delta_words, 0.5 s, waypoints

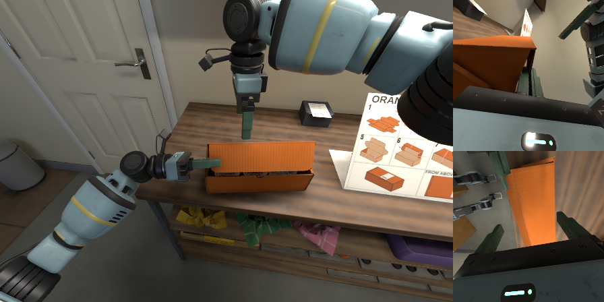R 42 257 379, 1 100 -6, -5 6 100, 110. L -28 359 329, 100 -3 6, 4 -52 -85, 3. Base. Camera 1320, 0 69 72, 100 0 0

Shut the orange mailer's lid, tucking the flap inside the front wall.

R down 65 cw 1 close 5 L up 1 away 1 tipaway 1 ccw 1 close 3 B500500500
